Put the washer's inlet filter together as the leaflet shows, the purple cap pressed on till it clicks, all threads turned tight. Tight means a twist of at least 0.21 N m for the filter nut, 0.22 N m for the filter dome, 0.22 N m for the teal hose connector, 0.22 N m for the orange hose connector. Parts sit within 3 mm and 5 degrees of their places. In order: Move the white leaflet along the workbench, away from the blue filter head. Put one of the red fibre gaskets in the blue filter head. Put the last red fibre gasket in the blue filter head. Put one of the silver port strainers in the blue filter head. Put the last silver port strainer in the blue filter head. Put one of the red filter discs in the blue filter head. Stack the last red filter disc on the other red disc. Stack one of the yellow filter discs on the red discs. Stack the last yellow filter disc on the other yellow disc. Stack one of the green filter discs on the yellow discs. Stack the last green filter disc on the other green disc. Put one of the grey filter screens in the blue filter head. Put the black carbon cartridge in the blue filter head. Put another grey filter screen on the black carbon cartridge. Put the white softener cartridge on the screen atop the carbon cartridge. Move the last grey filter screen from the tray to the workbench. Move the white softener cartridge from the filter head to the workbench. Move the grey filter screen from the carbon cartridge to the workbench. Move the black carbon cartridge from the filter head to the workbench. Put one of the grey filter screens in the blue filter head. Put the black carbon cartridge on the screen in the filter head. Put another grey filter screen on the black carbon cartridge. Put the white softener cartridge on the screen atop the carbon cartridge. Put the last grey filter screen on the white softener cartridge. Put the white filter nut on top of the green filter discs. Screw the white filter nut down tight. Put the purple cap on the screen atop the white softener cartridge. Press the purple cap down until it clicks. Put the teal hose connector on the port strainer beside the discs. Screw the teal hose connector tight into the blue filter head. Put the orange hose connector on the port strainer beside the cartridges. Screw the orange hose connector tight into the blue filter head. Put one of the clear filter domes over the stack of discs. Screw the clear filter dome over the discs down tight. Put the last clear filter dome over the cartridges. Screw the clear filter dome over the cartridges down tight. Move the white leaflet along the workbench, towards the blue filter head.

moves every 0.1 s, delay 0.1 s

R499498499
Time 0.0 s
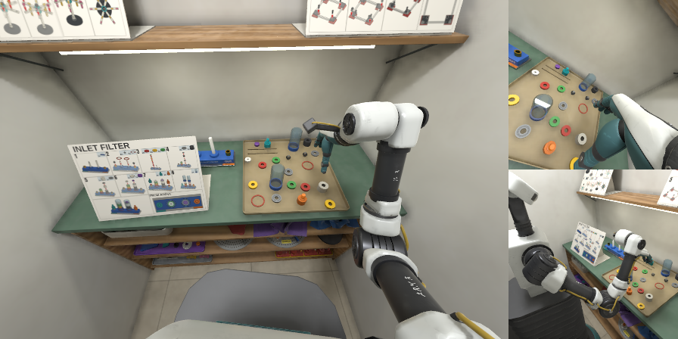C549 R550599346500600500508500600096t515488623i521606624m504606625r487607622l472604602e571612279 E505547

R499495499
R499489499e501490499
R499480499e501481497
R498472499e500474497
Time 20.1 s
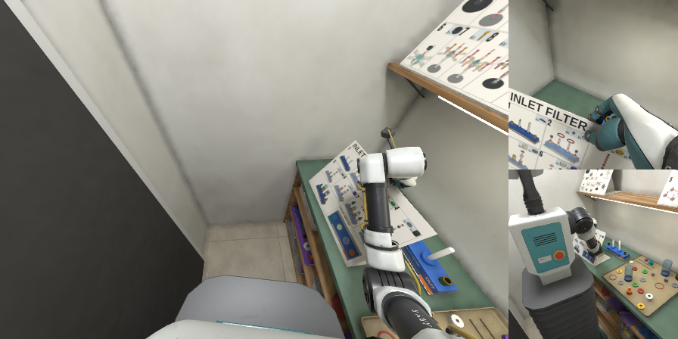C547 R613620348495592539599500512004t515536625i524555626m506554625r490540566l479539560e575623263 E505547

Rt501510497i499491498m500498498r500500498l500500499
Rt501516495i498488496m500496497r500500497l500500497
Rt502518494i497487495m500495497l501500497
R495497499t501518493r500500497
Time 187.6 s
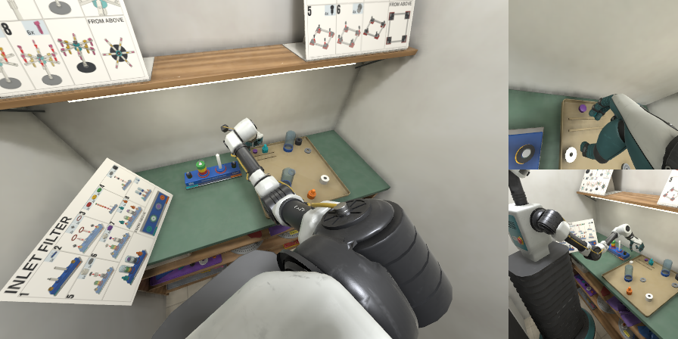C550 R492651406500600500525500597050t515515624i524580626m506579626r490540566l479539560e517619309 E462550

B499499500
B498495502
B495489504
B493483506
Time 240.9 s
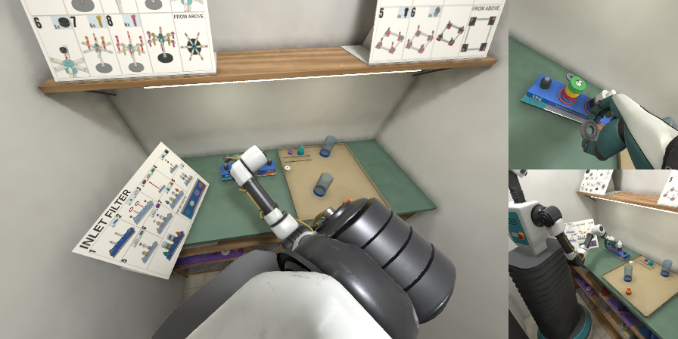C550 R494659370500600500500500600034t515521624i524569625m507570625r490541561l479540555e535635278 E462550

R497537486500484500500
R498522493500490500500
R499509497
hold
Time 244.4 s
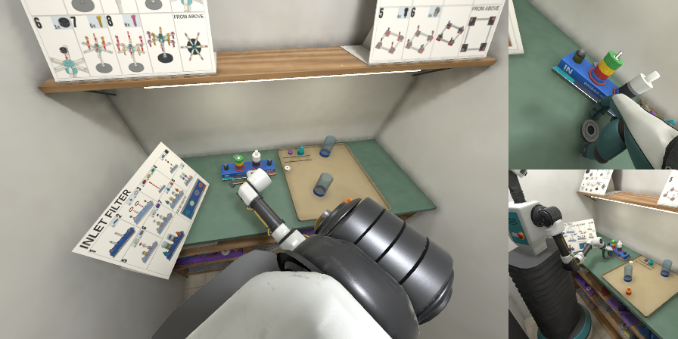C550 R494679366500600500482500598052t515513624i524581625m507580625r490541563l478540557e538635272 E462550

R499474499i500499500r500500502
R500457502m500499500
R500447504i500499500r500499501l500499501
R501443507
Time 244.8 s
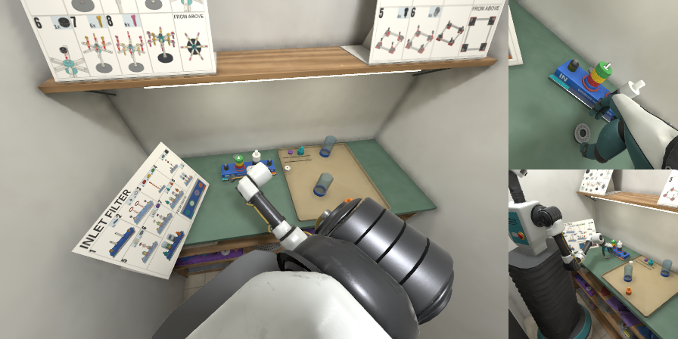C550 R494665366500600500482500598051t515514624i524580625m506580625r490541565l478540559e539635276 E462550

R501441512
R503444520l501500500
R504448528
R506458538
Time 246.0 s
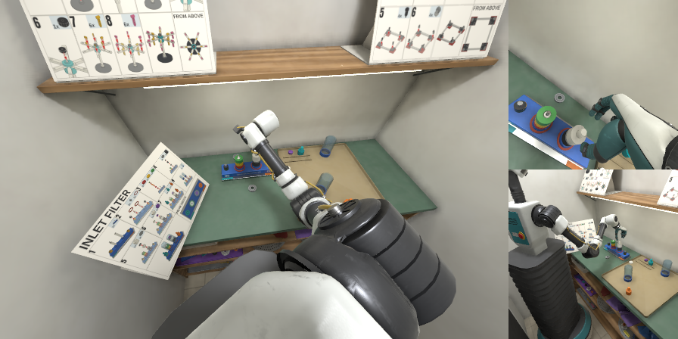C550 R499638396500600500482500598051t515514624i524579625m506580625r490540566l479539559e540620307 E462550

hold
hold
R499511499
R499522499
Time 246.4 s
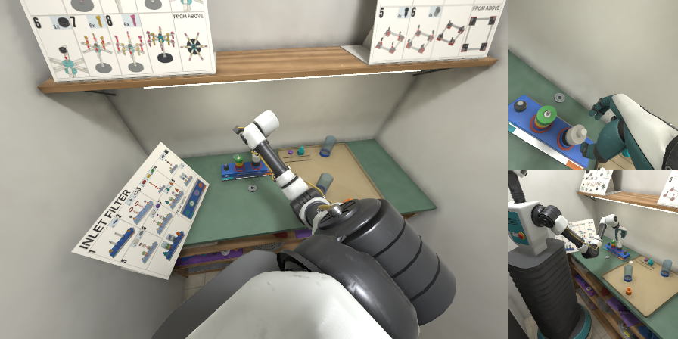C550 R499638396500600500482500598051t515514624i524579625m506580625r490540566l479539559e540621307 E462550

R500529499
R500525499
R500520498
R499514498
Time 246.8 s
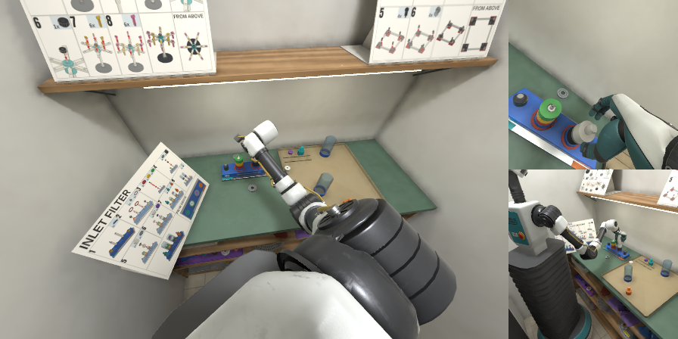C550 R499650396500600500482500598051t515514624i524579625m506580625r490540566l479539559e539623303 E462550

R500508499
R500503499
hold
hold
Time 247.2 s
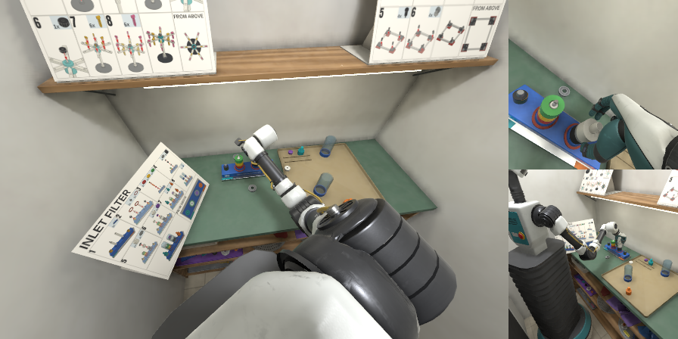C550 R499653396500600500482500598051t515514624i524579625m506580625r490540566l479539559e539624303 E462550

hold
Rt500505500i500495500m500495500
hold
Rt500505500i500495500m500495500
Rt500504500i500495500m500495500
Rt500504500i500495500m500495500
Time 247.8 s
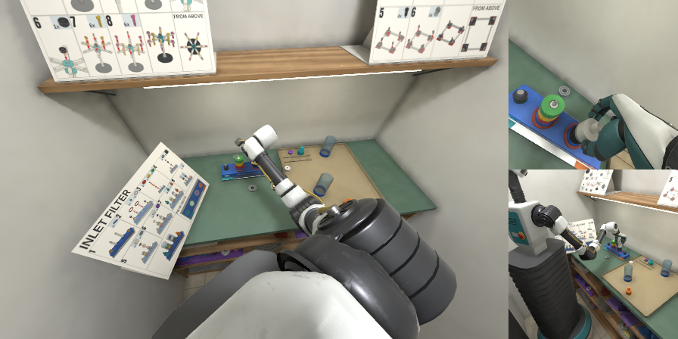C550 R499653396500600500482500598041t515519624i524574625m506574625r490540566l479539559e539624303 E462550

Rt500504500i500495500m500495500
Rt500499500i500495500m500495500
Rt500502500i500499500m500499500
Rt501508499i500498499m500498499r500500499l500500499
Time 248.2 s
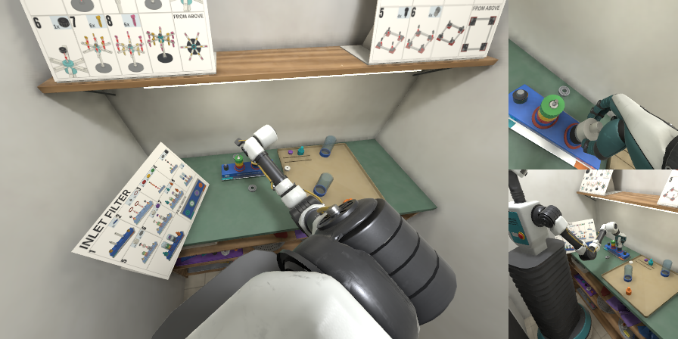C550 R499652396500600500482500598035t515519625i524569626m506570626r490540566l479539559e539624303 E462550

Rt501514498i499497499m500497499r500500497l500500497
R499496499t501513497i499495498m500496498
R499492499t501513497i499493499m500494498r500500497l501500497
R499487499r500500497
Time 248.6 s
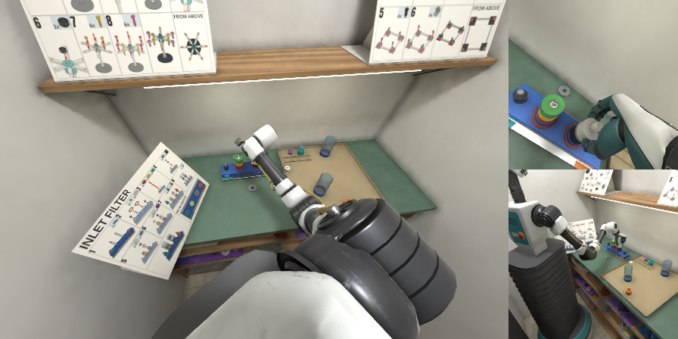C550 R499652396500600500482500598034t515521624i524570625m506570625r490540563l479539557e539624303 E462550

R499482499l501501498
R499479499r500500497l500500498
R500477499
R500475499r500501497l500500498
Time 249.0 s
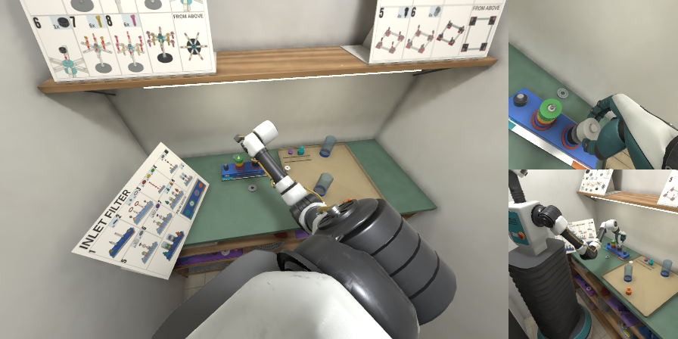C550 R499646396500600500482500598033t515521624i524569626m507570625r490540560l479539554e540622305 E462550

R499475499
R500476498
R501476496r499501499l500501499
R505481487
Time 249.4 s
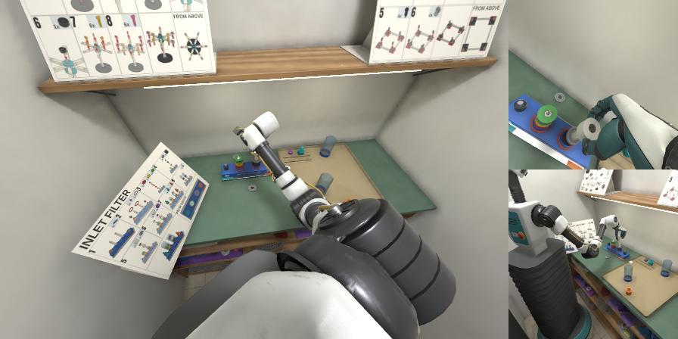C550 R499637396500600500482500598033t515521624i524569626m507570625r490541558l479540552e540620308 E462550

R511493473
R517507461r500501499l500501499
R520517456
R519524456
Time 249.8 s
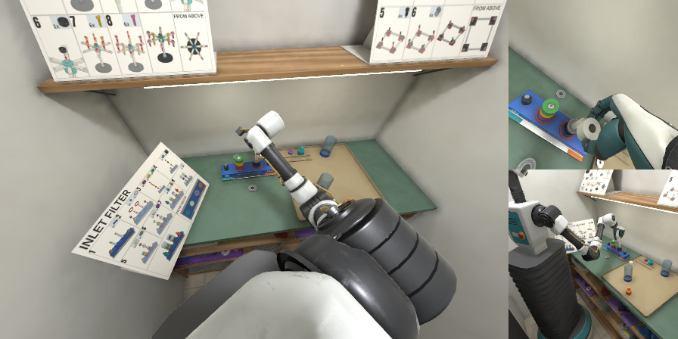C550 R503635387500600500482500598033t515521624i524569626m507570625r490542557l478541552e550621303 E462550

R518528457
R517531459
R517534460
R515536462
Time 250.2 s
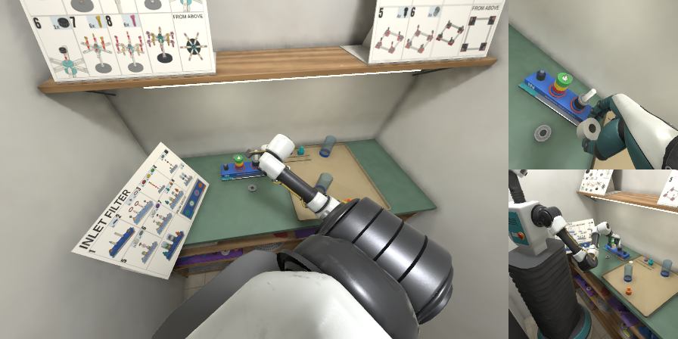C550 R511648369500600500482500598033t515521624i524569626m507570625r490542556l478541551e571620287 E462550

R515538464
R512538470
R509537477
R505529485
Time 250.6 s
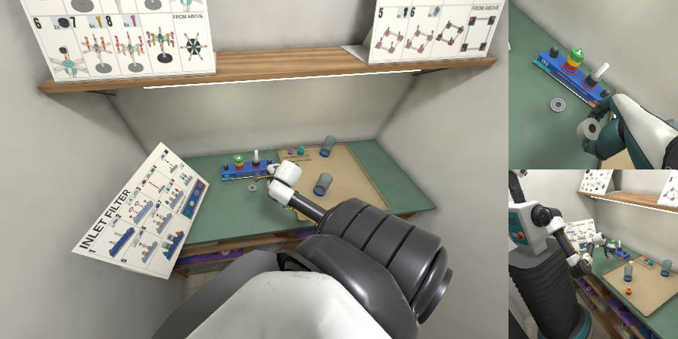C550 R517663356500600500482500598033t515521624i524569626m507570625r490542556l478541551e577621272 E462550

R502515493
R500504498
hold
hold
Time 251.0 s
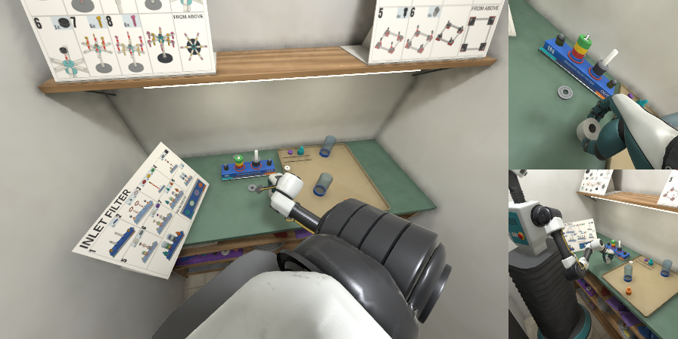C550 R519669354500600500482500598033t515521624i524569626m507570625r490542556l478541551e576622269 E462550

hold
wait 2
R497499501
hold
hold
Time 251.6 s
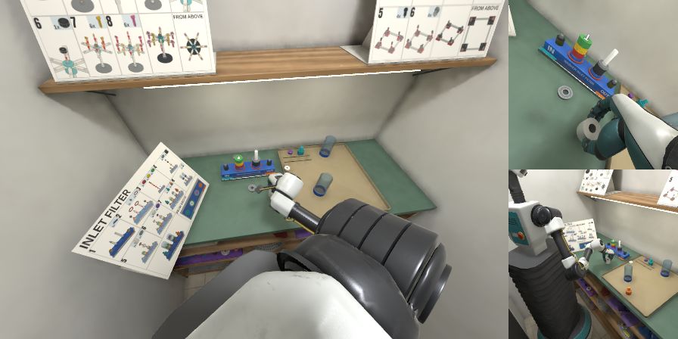C550 R518669354500600500482500598033t515521624i524569626m507570625r490542556l478541551e575622269 E462550

hold
R499505500
R499511499
R499513499
R499510500
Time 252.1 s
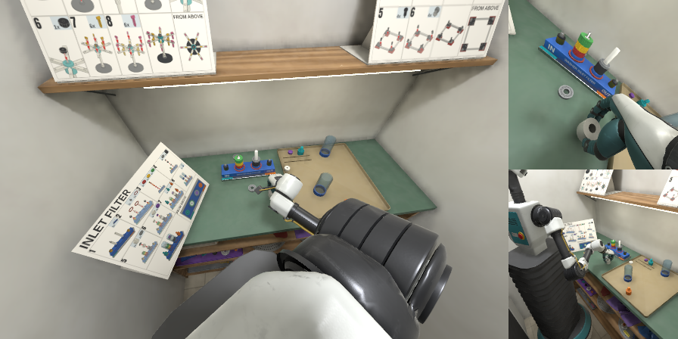C550 R518672354500600500482500598033t515521624i524569626m507570625r490542556l478541551e574624267 E462550

R499508500
R499506500
hold
hold
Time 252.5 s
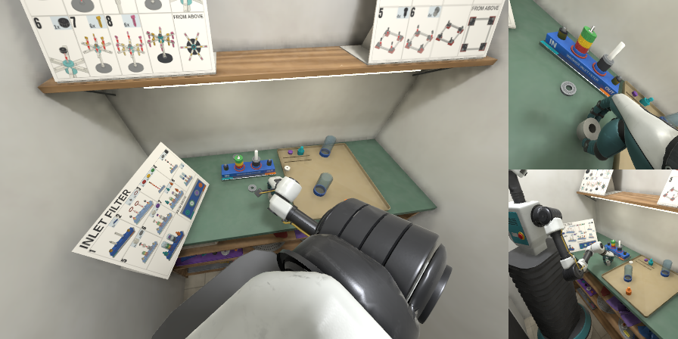C550 R518675354500600500482500598033t515521624i524569626m507570625r490542556l478541551e572625266 E462550

hold
Rt501506499i500497499m500497499
Rt500499500i500499500m500499500
Rt500498500i500502500m500502500
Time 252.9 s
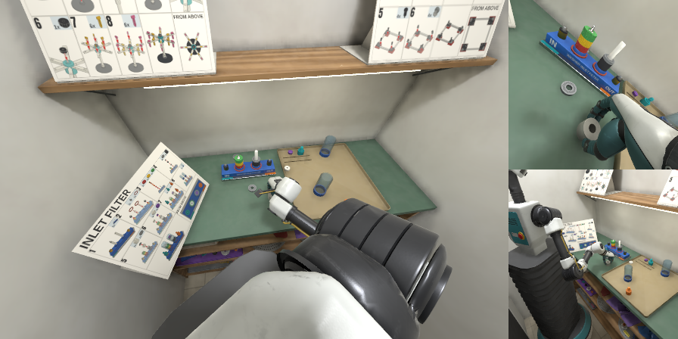C550 R518676354500600500482500598034t515521624i524569626m507570625r490542556l478541551e572625266 E462550

Rt500496500i500504500m500505500
Rt500493500i500511500m500509500r500499502l500499501
Ri500509500r500497503l501497503
Rt500498500i500505500r500499506l501498505
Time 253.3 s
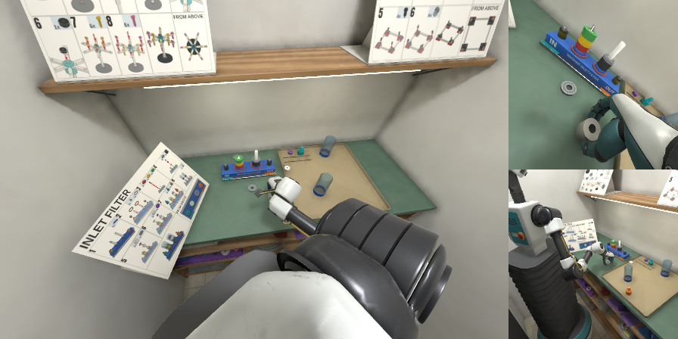C550 R518676354500600500482500598050t514514624i524579626m507578625r490541558l478540552e572625266 E462550

Rr500500504l500499503
R498491500r500499503l500500502
R498477501r500500502l500500502
R496464507r500500502
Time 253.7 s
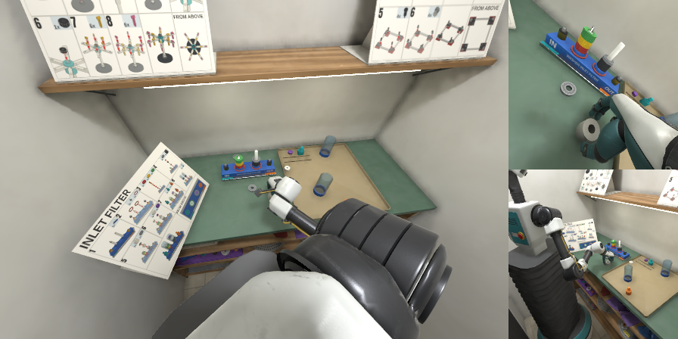C550 R518672354500600500482500598050t515514624i524580626m507579625r490539563l478539556e574624267 E462550

R492457516r500500502l501500502
R487456526r500500502l501500502
R484458532r500500502
R482461536
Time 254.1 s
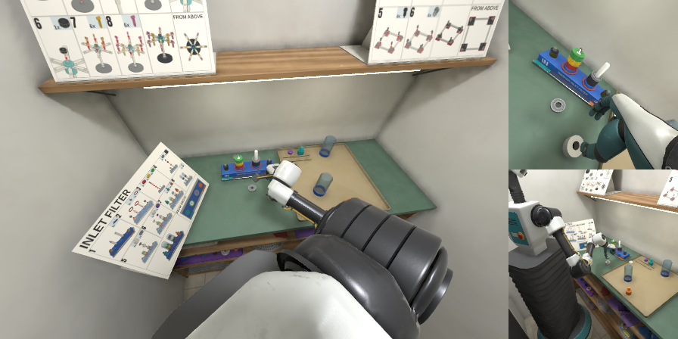C550 R514656363500600500482500598050t515514624i524580626m507580625r490540565l479539559e574621281 E462550

R482463538l500500501
R480465540
R480468541
R479471542
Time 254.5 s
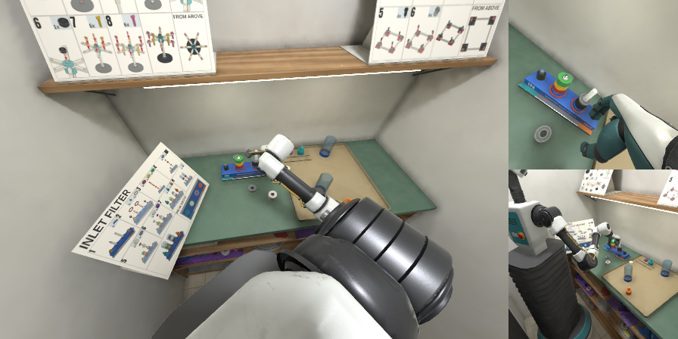C550 R508644376500600500482500598050t515514624i524580626m507580625r490540566l479539560e565622292 E462550

R479474543
R481483540
R484496532
R489504521
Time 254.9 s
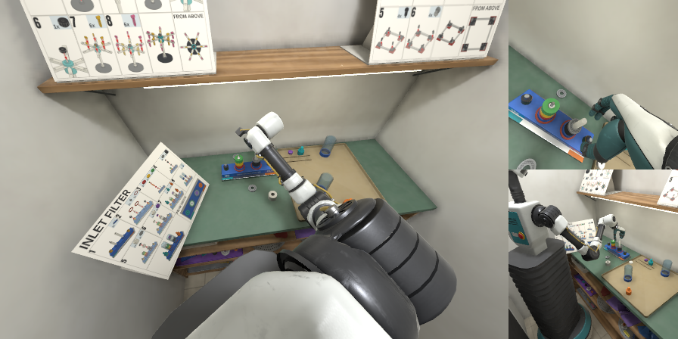C550 R501636392500600499482501598050t515514624i524580626m507580625r490540566l479539560e546621305 E462550

R495504510
hold
hold
hold
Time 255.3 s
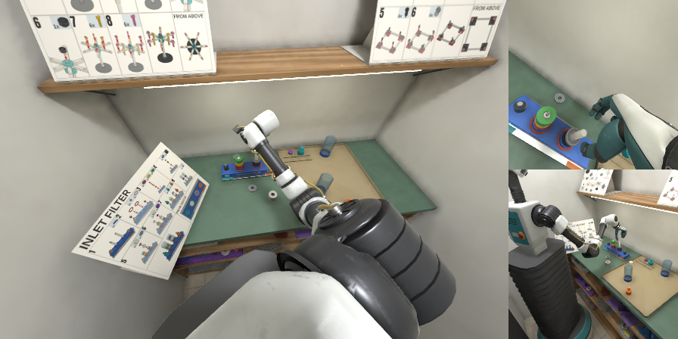C550 R499638396500600500482500598050t515514624i524580626m507580625r490540566l479539560e539620308 E462550

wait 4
R500498498
hold
R500498498
R500498498
hold
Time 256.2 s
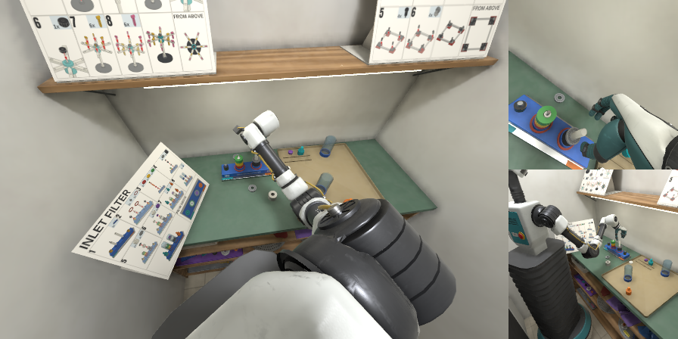C550 R499638396500600500482500598050t515514624i524580626m507580625r490540566l479539560e540621307 E462550

hold
R500510499i500499500m500499500
R500522499
R499530498
R499529498
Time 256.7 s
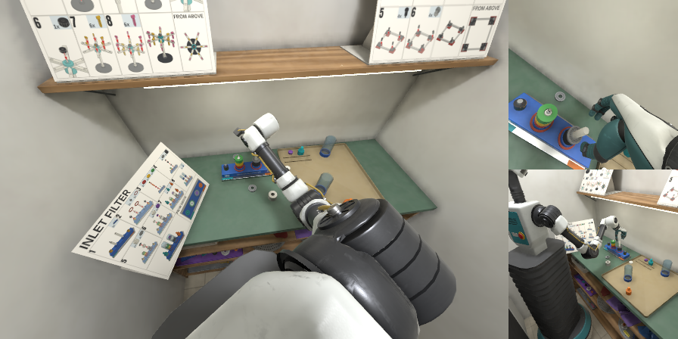C550 R499644396500600500482500598050t515514624i524579626m507579625r490540566l479539560e540622305 E462550

R500527499
R500524499
R499520499
R499514498
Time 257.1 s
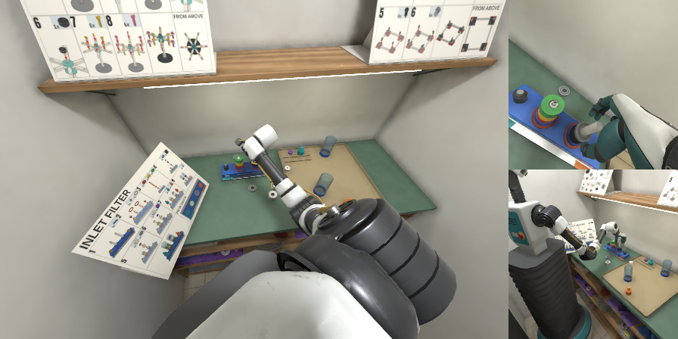C550 R499655396500600500482500598049t515514624i524579626m507579625r490540566l479539560e539624302 E462550

R500507499
hold
hold
hold
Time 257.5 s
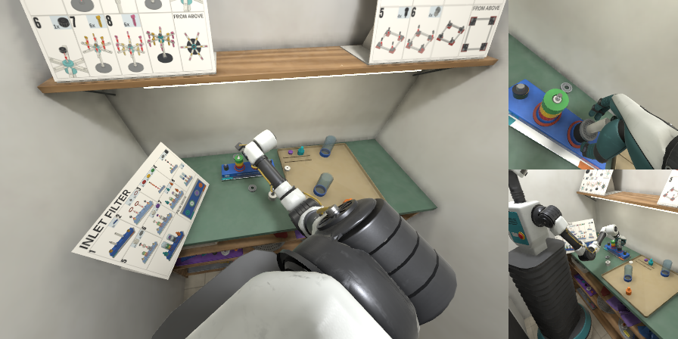C550 R499658396500600500482500598049t515514624i524579626m507579625r490540566l479539560e539625301 E462550

R499499499
R499500499
hold
R500499499
hold
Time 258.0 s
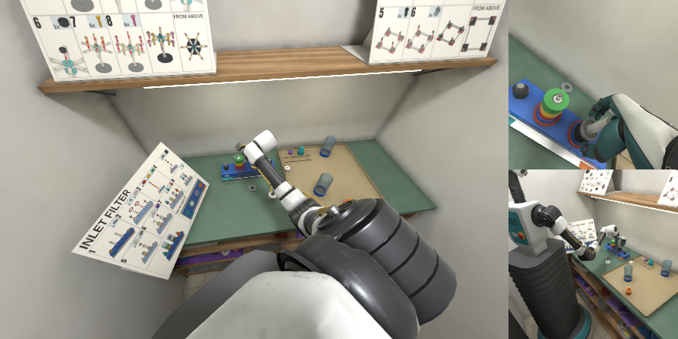C550 R499659396500600500482500598049t515514624i524579626m507579625r490540566l479539560e538625301 E462550

hold
Rt500505500i500494500m500495500
hold
Rt500505500i500494500m500495500
Rt500504500i500494500m500495500
Rt500499500i500494500m500495500
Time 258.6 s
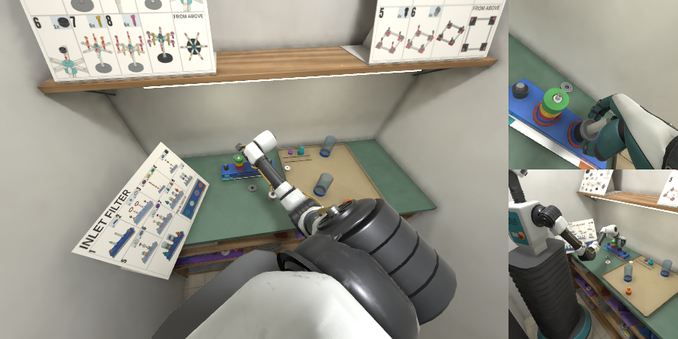C550 R499659396500600500482500598040t515518624i524573626m507574625r490540566l479539560e539625301 E462550

Ri500494500m500495500
Ri500499499m500495500
Rm500495500
Rt501503500i499497500m500499500
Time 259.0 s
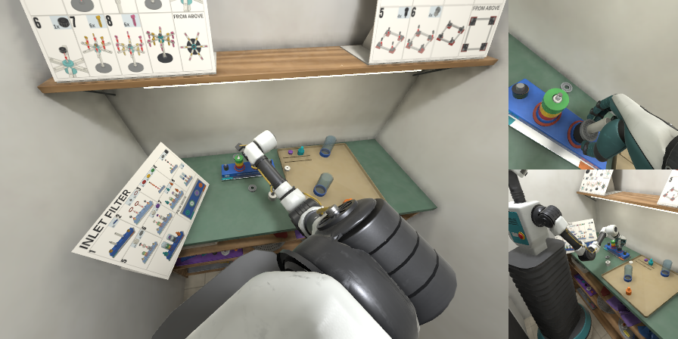C550 R499659396500600500482500598036t514517624i524568626m507568625r490540566l479539560e539625301 E462550

Rt501508499i499494500m500498499r500501499l500501499
R499496498r500500497l501500497
R499492498t500506499i500496499
R500488499t500505500r500500497l500500497
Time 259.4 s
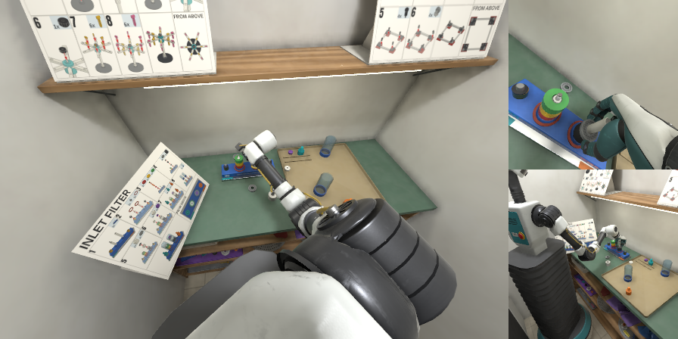C550 R499658396500600500482500598034t515518624i524568626m507568626r490540564l479539558e539625301 E462550

R500485499
R500483499r500501498l500501499
R500482498t501505499l500501499
R500482498
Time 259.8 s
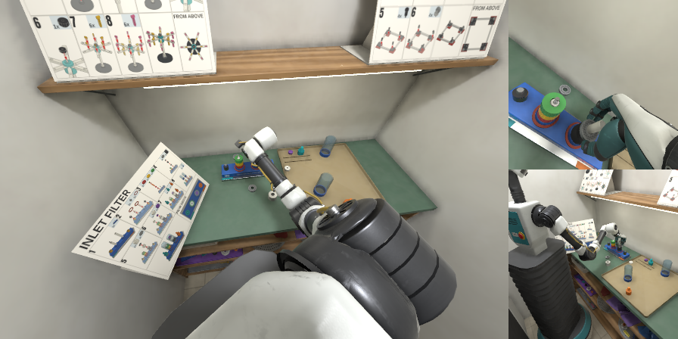C550 R499653396500600500482500598035t514518625i524567626m507568625r490541561l479540555e539624302 E462550

R500483498
R499483499
R499483499
R499482499
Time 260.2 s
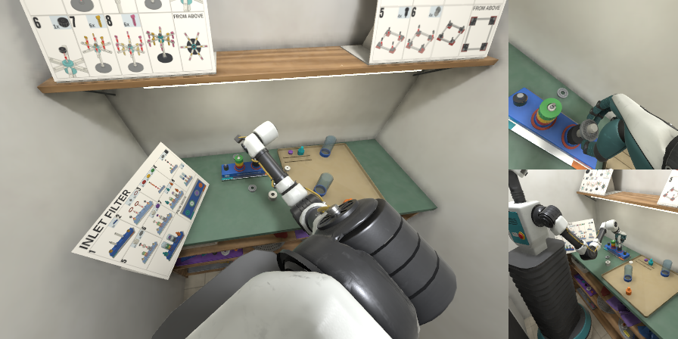C550 R499647396500600500482500598035t515518624i524567626m507568625r490541561l478540555e540623304 E462550

R500482498
R501482498
R501483497
R506485493
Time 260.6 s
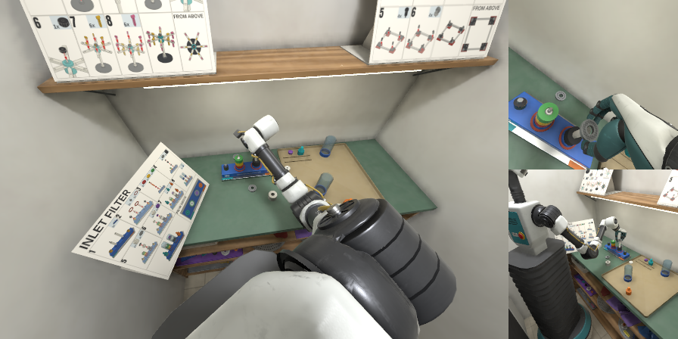C550 R499642396500600500482500598035t515518624i524567626m507567625r490541561l478540555e540622306 E462550

R513490485
R522498477
R528506469
R531514465
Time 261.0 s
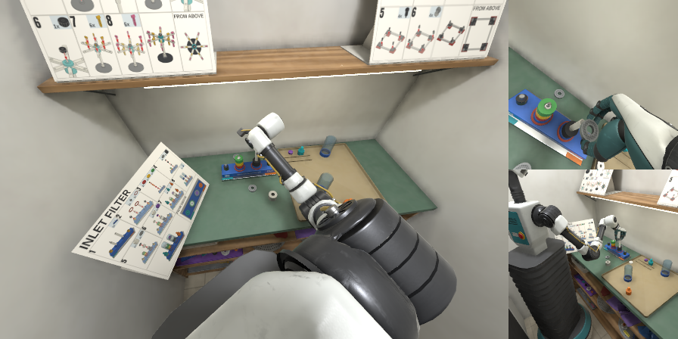C550 R504638391500600500482500598035t515518624i524567626m507567625r490541561l478540555e549621304 E462550

R531521464i499496499
R528529468t501506500i499495499r500501499
R524536472t500505500i499496499
R519542478
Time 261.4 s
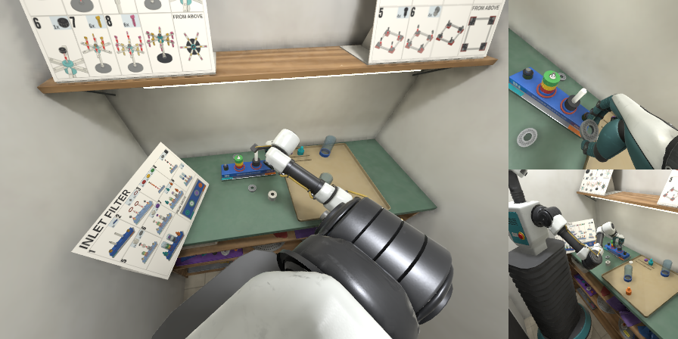C550 R516646378500600501482500598035t515518624i524567626m507567625r490541561l478540555e574614296 E462550

R514546483m500499499
R509547488t501506499
R505544493
R502531497
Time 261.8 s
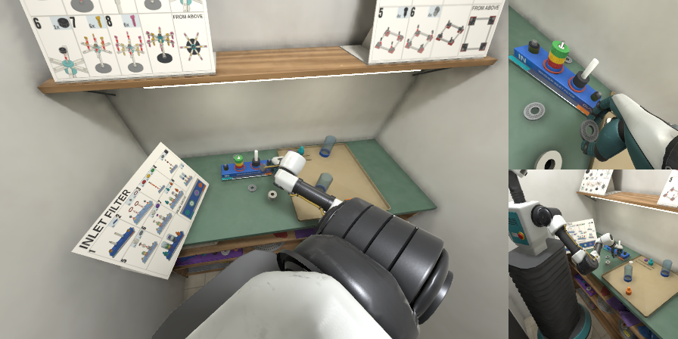C550 R522664371500600500482500598035t514517625i524567626m507567625r490542560l478540555e579615285 E462550

R500516499
hold
R499500500
hold
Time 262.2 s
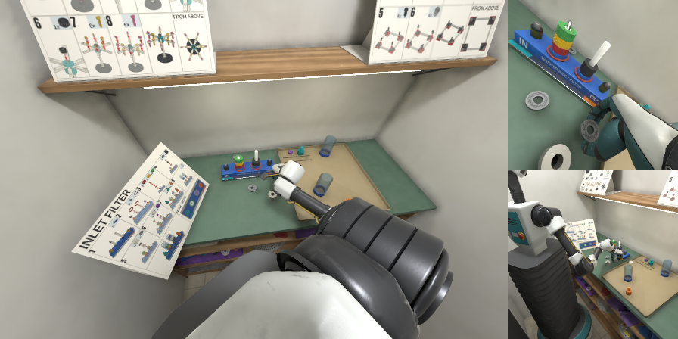C550 R523673371500600500482500598035t514518624i524567626m507567625r490542560l478540555e575620281 E462550

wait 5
R498499500
hold
hold
hold
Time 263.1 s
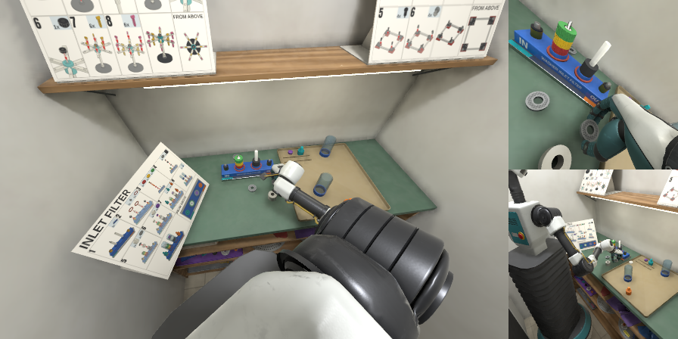C550 R523673371500600500482500598035t514518624i524567626m507567625r490542560l478540555e575620281 E462550

R499504500
R499509500
R499511499
R499509500
R499507500
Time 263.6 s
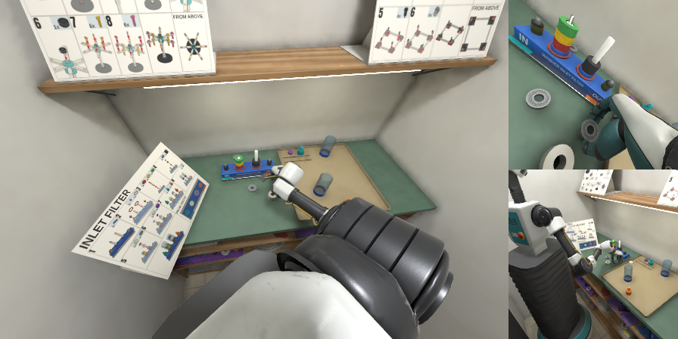C550 R523677371500600500482500598035t514518624i524567626m507567625r490542560l478540555e572622280 E462550

R499505500
hold
hold
hold
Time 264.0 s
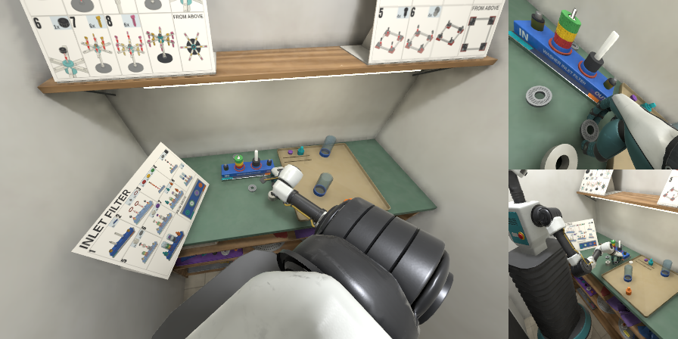C550 R523679371500600500482500598035t514517624i524567626m507567625r490542560l478540555e571623279 E462550

hold
Rt500504499i500497499m500499500
Rt500501500i500499500m500499500
Rt500499500i500501500m500501500
Rt500497500i500503500m500503500
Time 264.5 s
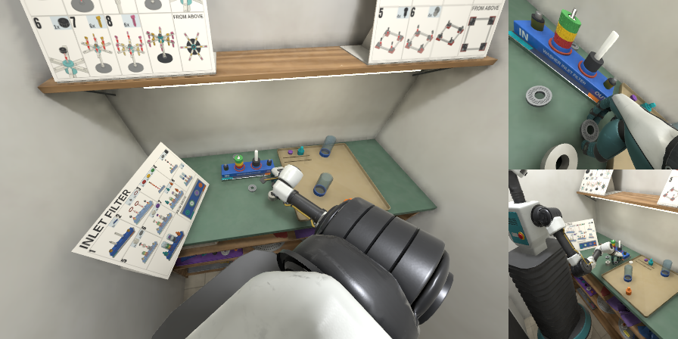C550 R523679371500600500482500598035t514517624i524567625m507567625r490542560l478540555e572623279 E462550

Rt500495500i500506500m500506500
R499500500t501494500i500514500m500510500r500500502l500500502
Rt501499500i499514500
Rt501502500i499513499
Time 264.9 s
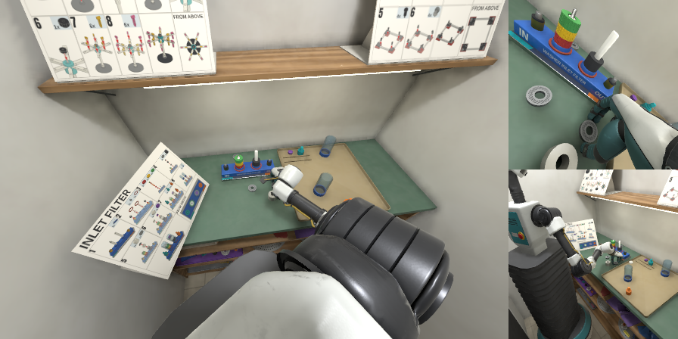C550 R523679371500600500482500598046t514512624i524572625m507574625r490542561l478540555e571623279 E462550

R499497500t500503500r499500502l500500502
R499483500t500503500i500502500
R498466501t500503500r500499503l501499503
R495452505t500506500i500496501m499498500r500499501l501499500
